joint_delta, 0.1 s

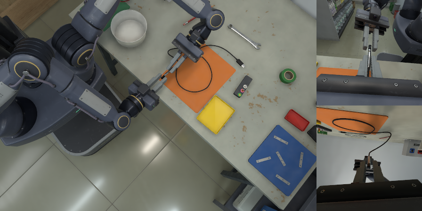R joints -79 81 -43 90 137 74 -143, 314 379 917, -13 97 -21, -97 -17 -19, 16. L joints -85 -43 -124 85 2 93 56, 308 432 920, 11 -89 -45, -99 -13 1, 7. Torso joints 466. Camera 512 182 1760, -15 14 -98, 64 77 2

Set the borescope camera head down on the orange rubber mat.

R526480543500481478636500 L500500500500500500500493
